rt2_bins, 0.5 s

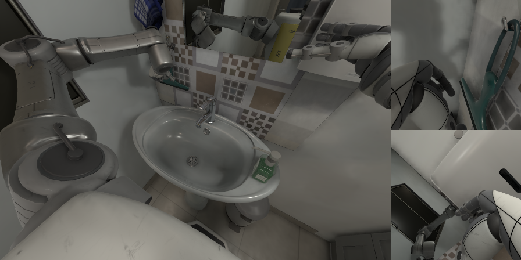R 505 0 1316, 38 92 -9, 92 -37 9, 104, tips 9 -10 133, 25 112 135, 7 113 135, -11 113 131. L 638 532 1045, 62 2 -79, 11 -99 6, 33, tips 14 -17 124, 17 -84 125, 7 -47 80, -11 -44 71. Camera 123 43 1389, 58 34 -74, 51 -86 0

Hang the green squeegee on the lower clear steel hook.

0 128 128 128 128 128 128 0 128 128 128 128 128 128 128 128 128 128 128 128 88 75 147 128 128 128 173 128 128 128 128 128 128 128 128 128 128 128 128
